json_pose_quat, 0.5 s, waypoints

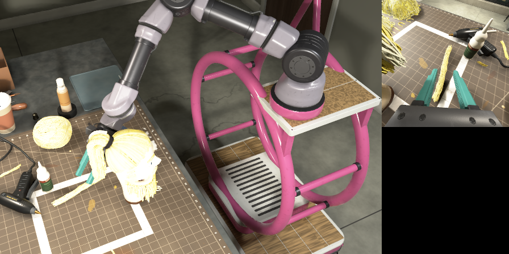R 140 -821 42, 30 -64 -70, -91 -42 0, 40. Camera 1085 -913 1070, -66 32 -68, 44 90 0
{"arm": {"position": [0.140, -0.821, 0.042], "rotation": [0.207, 0.777, -0.498, 0.324], "gripper": 0.040}}

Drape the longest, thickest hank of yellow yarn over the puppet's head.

{"arm": {"position": [0.153, -0.844, 0.019], "rotation": [0.208, 0.777, -0.498, 0.324]}}
